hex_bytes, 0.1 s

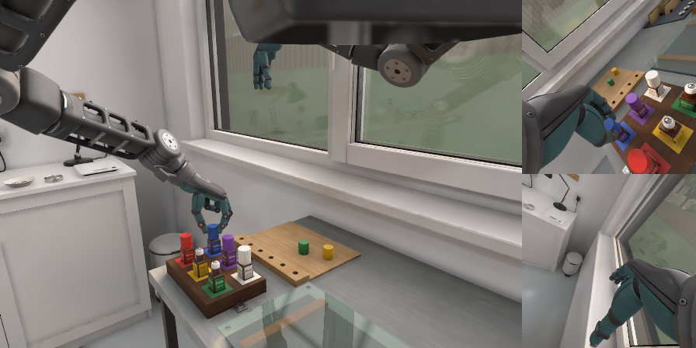R 6 11 1034, 0 100 0, -27 0 96, 96, tips 15 -12 123, 21 106 124, 4 106 125, -13 107 122. L -129 335 745, -1 100 0, -96 -1 -28, 17, tips 15 -31 124, 25 -62 125, 6 -64 125, -10 -43 56. Camera 432, -1 27 96, 100 3 0

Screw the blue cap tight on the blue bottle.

8008008008008008000008008008008008008008008008008008008007FB7F67FA8157FBA8CFA380080E80E7FE80180C8017E980E800800800
